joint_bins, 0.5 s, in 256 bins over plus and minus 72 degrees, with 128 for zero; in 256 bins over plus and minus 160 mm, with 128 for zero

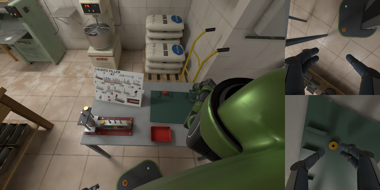R joints 61 25 64 32 -69 119, 400 -695 882, -5 1 -100, -99 11 5, 38, tips 0 -28 145, 12 27 146, -12 27 147. L joints -5 -51 133 0 -106 0, 138 215 893, 27 -2 -96, -96 7 -27, 70, tips 0 44 145, 12 -43 147, -12 -43 147. Torso joints 736. Base. Head -28 54. Camera 95 -36 1731, 51 -27 -81, -47 -88 0

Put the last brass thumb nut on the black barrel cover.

128 130 117 130 136 123 77 128 128 128 128 128 128 128 128 128 128 128 128 128 128 128 142 128 128 128 128 128 128 128 128 128 128 128 128 128 128 128
